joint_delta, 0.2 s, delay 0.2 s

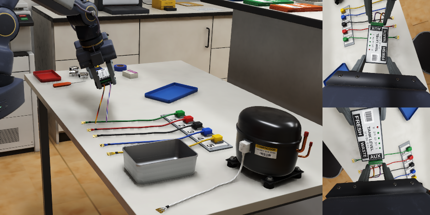R joints -51 68 11 70 -33 44 -47, 385 309 133, 19 26 -95, 80 52 31, 35. L joints 69 8 9 127 45 33 20, 306 408 132, 51 -23 -83, -77 -56 -31, 60. Torso joints 541. Camera 1102 -856 535, -39 86 -33, 91 42 3

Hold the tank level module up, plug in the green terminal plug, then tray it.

R496502509498507494504495 L497505507503513501494490
